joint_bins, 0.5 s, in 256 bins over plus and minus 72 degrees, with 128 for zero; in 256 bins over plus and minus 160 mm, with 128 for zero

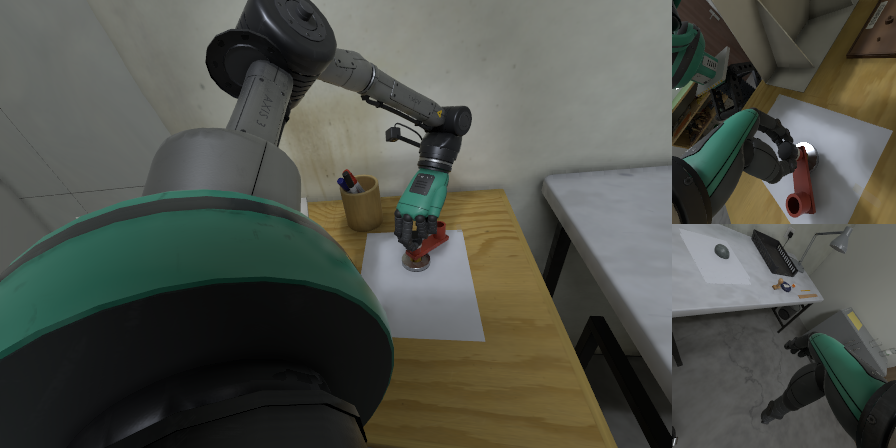R joints 52 121 -19 133 105 -58 33, 409 -331 265, 0 0 -100, 100 0 0, 96, tips 15 -12 123, 21 106 124, 4 106 125, -13 107 122, -28 104 102. L joints -31 127 1 80 -37 89 14, 383 486 50, 0 0 -100, 89 45 0, 21, tips 15 -25 124, 25 -61 126, 7 -61 125, -10 -42 56, -22 -42 51. Torso joints 173. Base. Head 67 32. Camera 129 82 461, 20 78 -59, 90 -39 -20

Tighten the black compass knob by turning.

128 128 128 128 128 128 128 255 128 128 128 128 128 128 128 128 128 128 128 128 128 128 128 138 137 126 157 83 117 82 14 128 128 128 128 128 128 128 128 128 128 128 128 128 128 128 128 128 128 128 128 128
